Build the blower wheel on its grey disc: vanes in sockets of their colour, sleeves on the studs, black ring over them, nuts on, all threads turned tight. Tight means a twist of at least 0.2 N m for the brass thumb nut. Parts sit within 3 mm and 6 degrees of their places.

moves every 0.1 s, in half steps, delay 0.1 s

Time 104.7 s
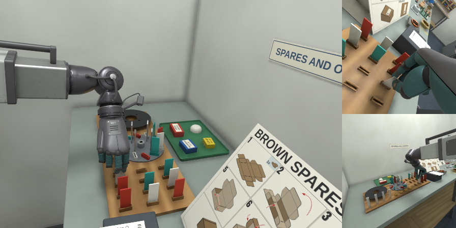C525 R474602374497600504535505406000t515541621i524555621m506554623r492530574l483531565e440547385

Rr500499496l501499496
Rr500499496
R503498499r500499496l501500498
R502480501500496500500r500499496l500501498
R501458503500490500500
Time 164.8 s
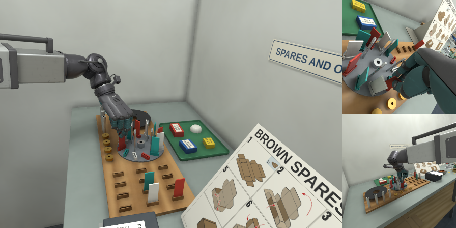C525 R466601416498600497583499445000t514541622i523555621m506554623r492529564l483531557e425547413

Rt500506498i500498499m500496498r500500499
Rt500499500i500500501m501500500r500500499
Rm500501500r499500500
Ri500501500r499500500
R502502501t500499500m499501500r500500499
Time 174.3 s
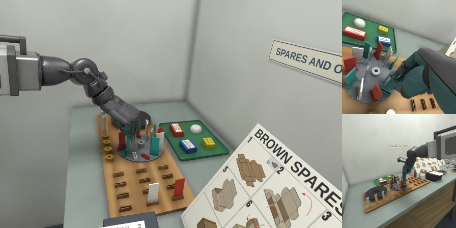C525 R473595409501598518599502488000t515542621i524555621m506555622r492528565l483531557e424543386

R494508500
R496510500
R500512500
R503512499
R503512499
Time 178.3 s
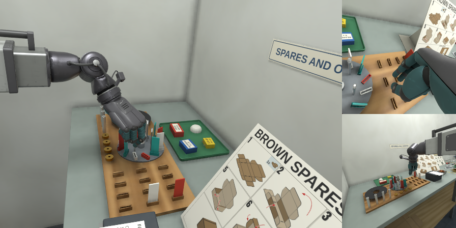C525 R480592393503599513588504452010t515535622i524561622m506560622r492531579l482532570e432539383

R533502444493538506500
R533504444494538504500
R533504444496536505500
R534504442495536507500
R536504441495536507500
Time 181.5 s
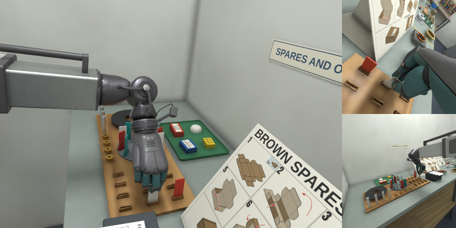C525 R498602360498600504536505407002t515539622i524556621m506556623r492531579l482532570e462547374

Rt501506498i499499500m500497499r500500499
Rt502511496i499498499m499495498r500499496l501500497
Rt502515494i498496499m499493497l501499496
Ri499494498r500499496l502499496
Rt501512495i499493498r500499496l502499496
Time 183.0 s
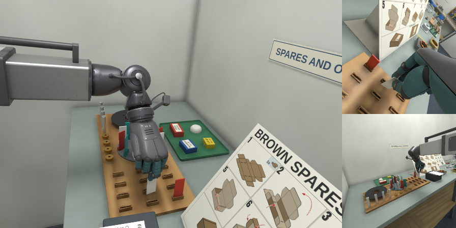C525 R496596365497600504552505415000t515540621i524554621m506554622r492529566l483531557e457542375

R486494540500462500500
R486496540500462500500
R487498538500462500500
R487498538500462500500
R487498538502462501500
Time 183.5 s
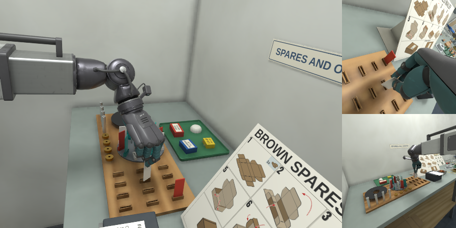C525 R492594374496600501576504435000t515540621i524554621m506554622r492528564l483531556e447541378

R488498536502462501500
R489498534500464500500
R488498536501464498500
R487498538501462498500
R488500536500462500500
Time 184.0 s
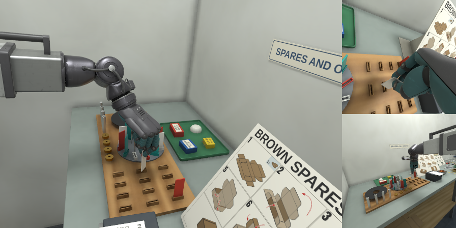C525 R489593383496600500593504464000t515540621i524554621m506554622r492528564l483531556e441540379

R490500537500462500500
R489500539502462501500
R487500538502462501500
R487500538501462498500
R486500540501464498500
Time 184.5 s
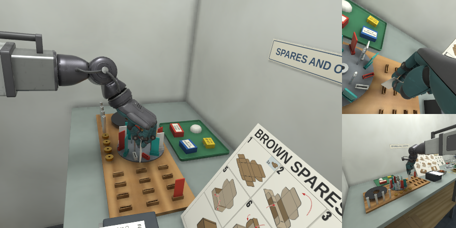C525 R485593394496600499600504501000t515540621i524554621m506554622r492528564l483531556e437540380

R486500542502464501500
R485500544502462501500
R488504536502466501500
R493512523500476500500
R497514512500486500500
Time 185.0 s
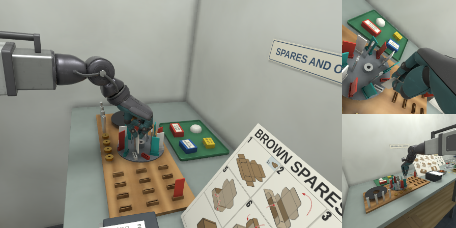C525 R481593405498600498594503533000t515540621i524554621m506554622r492528564l483531556e435540381

hold
hold
R503500499502500501500
hold
hold
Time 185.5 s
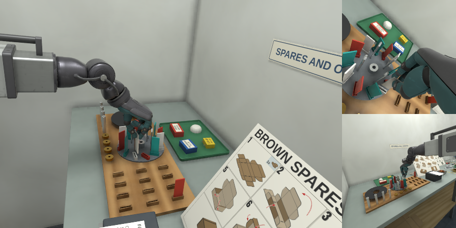C525 R480595407498600498592503539000t515540621i524554621m506554622r492528564l483531556e436542381

R499502497500502500500
R497506497499504502500
R495508496501506503500
R497510497501506503500
R499512497
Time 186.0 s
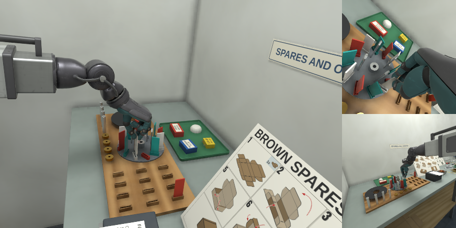C525 R480596406497600499593503538000t515540621i524554621m506554622r492528564l483531556e435542381

R500512500
R502512501t500511496i498495498
R503512499
R503512499
R503512499
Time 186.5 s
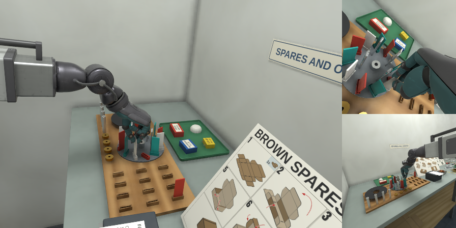C525 R479599406496600499593504536000t514540622i523554621m506554622r492528564l483531556e435545381

R502512501
R500510500
hold
R503500499
hold
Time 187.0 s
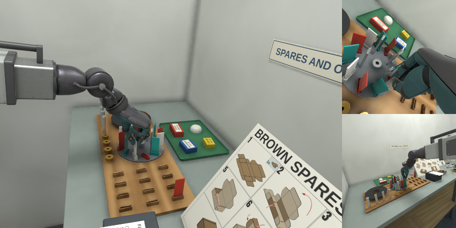C525 R479601406496600499593504536000t514541622i523554621m506554622r492528564l483531556e435546381

hold
hold
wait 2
Rt500506498i500497499m500497498r500500499
Rt500501500i500499500m500499500r500500499
Rt500499500i500501500m500501500r499500500
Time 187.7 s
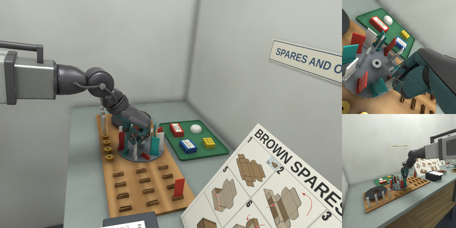C525 R479601406496600499593504536000t514540622i523554621m506555622r492528564l483531556e435546381

Rr499500500
Rt500499500i500501500m500501500r500500499
Ri500501500m500501500r501500500
Rt500499500i500502500m500502500l500500501
Rm500501500
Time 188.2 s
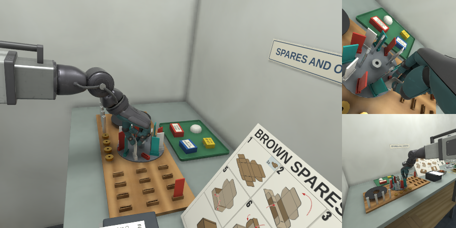C525 R479601406496600499593504536003t514538622i523556621m506556623r492528565l483531556e435546381

Rt500497500i500503501m500503500r499500503l500499504
Rt501497500i500504501l500500504
Rt501498500i500504501r499502508l500500507
R503492499500502500500r500502507l500500507
R503474499500508500500r500501505l500501508
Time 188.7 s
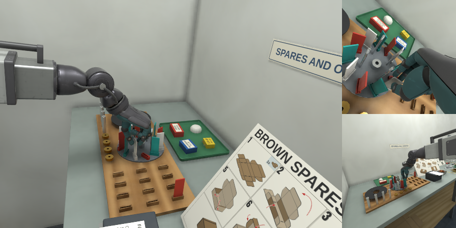C525 R479601406496600499593504536010t514535622i523561622m506559623r492529569l483531561e435546381

R508464490500516500500i500500501r500501503l500501506
R522470477500528500500i500499500r499501503l500501505
R533484466499536502500l500501502
R536492463499540502500l500501502
R534496462500540500500
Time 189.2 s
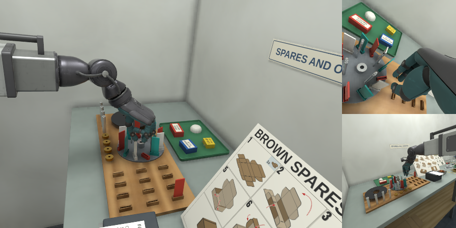C525 R484594401495600500599504514010t515535622i523560622m506560623r491531578l482532569e437541381

R532500463498540499500
R531500465498540499500
R533500466499540502500
R533500466499540502500
R531502465497540501500
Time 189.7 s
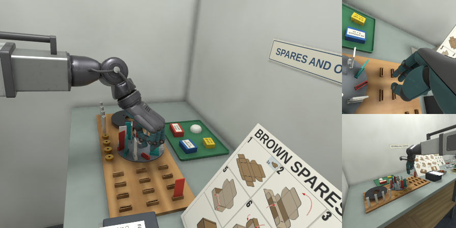C525 R492594391495600501597505478010t515535622i523560622m506560623r491531578l482532570e444540382

R530502467498540499500
R530502467500540500500
R530500467500540500500
R531500465499540502500
R531502465499540502500
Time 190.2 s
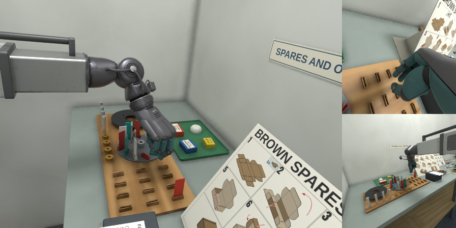C525 R500594382496600503583505445010t515535622i523560622m506560623r491531578l482532570e453540383

R531502465500540500500
R531502465498540499500
R531502465499538502500
R534502464499538502500
R535502460500540500500
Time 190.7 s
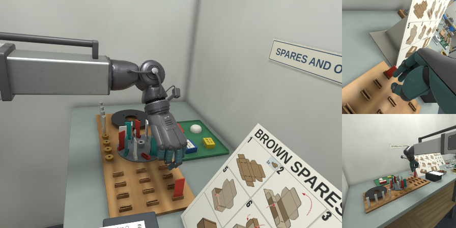C525 R507595374496600504561506421010t515535622i523560622m506560623r491531578l482532570e466541382

R532506463500536500500
R526510472500530500500
R517510483499520502500
hold
hold
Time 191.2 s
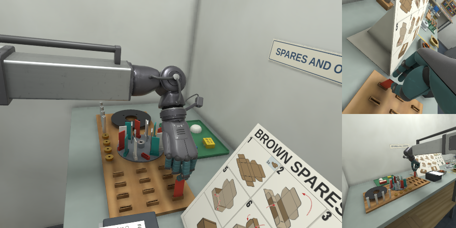C525 R514596366497600505535506406010t515535622i523560622m506560623r491531578l482532570e479542380

R500500500
hold
R501506498
R501520498501498498500
R501528498
R500526500
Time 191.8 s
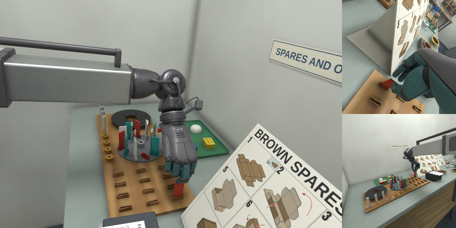C525 R514599366497600505536506407010t515535622i523560622m506560623r491531578l482532570e479544379

R500518500
R500510500
hold
Rt500501500i500503501m500499500
Rt500505500i500499500m500496500
hold
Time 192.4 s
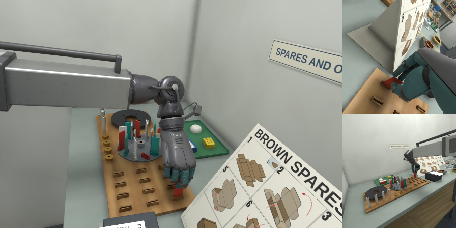C525 R514602366498600505536506407010t515536622i523562623m506559623r491531578l482532570e479547379

Rt500505500i500497499m500496500
Rt500504500m500496500
Rt501500500m501500500
Rt500499500i500501501
hold
hold
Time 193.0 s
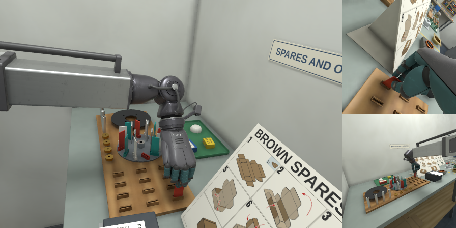C525 R514602366498600505536506407003t515540623i523559622m506556623r491531578l482532570e478547379

Ri500498500
Ri500496499
Ri500496499
Ri500497499
hold
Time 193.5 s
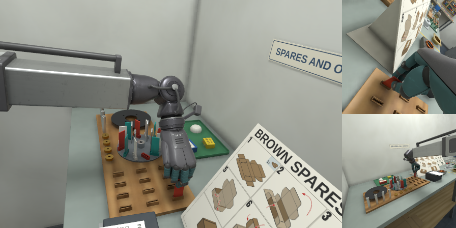C525 R514602366498600505536506407002t515539623i523556621m507556623r491531578l482532570e479547379

Ri500503501
hold
hold
Ri500498500
Ri500496499
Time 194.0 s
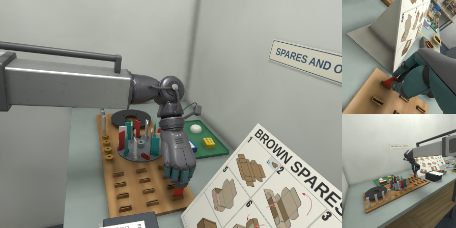C525 R514602366498600505536506407004t515539623i523559622m507556623r491531578l482532570e478547379

Ri500496499
Ri500496499
hold
Rt500503499i500501500m499499500
Rt501509497i499499500m499496499r500500498l501500500
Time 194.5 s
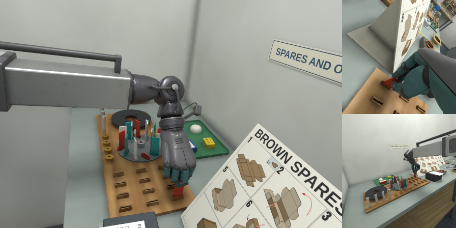C525 R514602366498600505536506407002t515538623i524554621m507556623r491531578l482532570e479547379

Rt502513495i499496499m499494498r501499496l501499496
Rt502514494i499493498m500493497l502499496
Rt501512495r500499496l502499496
Rt501513495r500499496l502500496
Rr500499496l501499496
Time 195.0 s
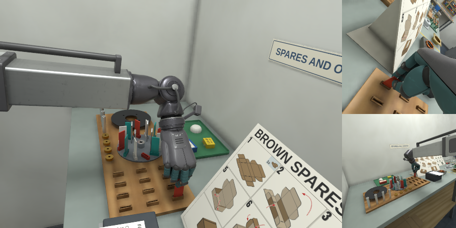C525 R514602366498600505536506407000t515541622i524554621m507555623r492530574l483531566e479547379

Rr500499496l501499496
Rr500499496l500499496
R502498501r500499496
R502486501500494500500r500499496
R499470502500488500500r500499496l500501499
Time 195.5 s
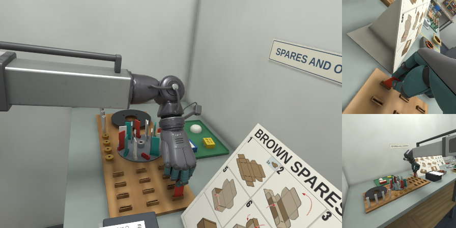C525 R514602366497600505536506407000t515541622i524554621m507555623r492529568l484530559e479547379

R494468510500478500500
R487476521500468500500
R485484528498462499500r500500497l500501499
R484490530498460499500
R484494530501460498500
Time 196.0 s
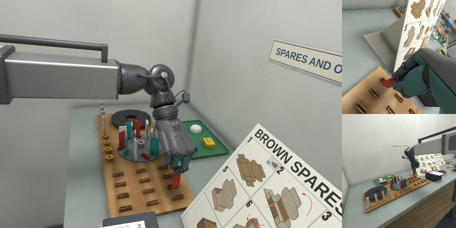C525 R511595370496600504558505419000t515541622i524554621m507555623r492528565l483531557e472542380

R485494528501460498500
R485496528500462500500
R485496528500462500500
R485498526500460500500
R485498526500460500500
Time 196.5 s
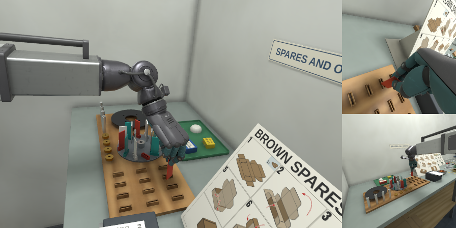C525 R507594378496600502583505445000t515541622i524554621m507555623r492528564l483531556e462541380

R485498526500462500500
R485498526501462498500
R485498526501462498500
R485498526502460501500
R485498526502460501500m499493496r500501498
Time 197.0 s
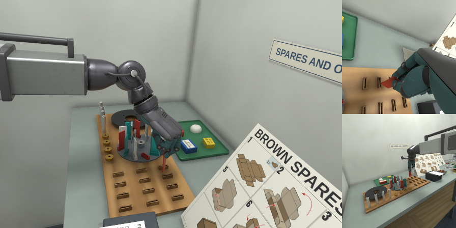C525 R503594385496600500597504477000t515541622i524554621m507555623r492528564l483531556e455540378

R486500525500462500500
R486500525500462500500
R485500526500460500500
R485498526503460499500
R485500526503462499500
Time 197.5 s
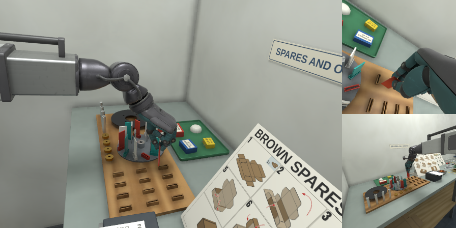C525 R499593392496600499599504513000t515541622i524554621m507554622r492529563l483531556e451540376

R485500526500462500500
R485500526500460500500
R485500526502460501500
R485500526502462501500
R485500528500462500500
